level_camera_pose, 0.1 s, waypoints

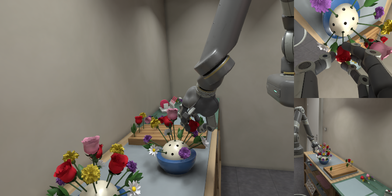R 156 229 733, -8 76 64, -67 -52 53, 36, tips 0 -30 175, 30 5 177, 0 30 178, -30 5 177. Base. Camera 426, -1 16 99, 100 9 0
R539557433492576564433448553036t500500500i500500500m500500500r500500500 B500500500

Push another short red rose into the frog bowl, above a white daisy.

R538558433491577564433448554022t500503500i500499500m500497500r500499500
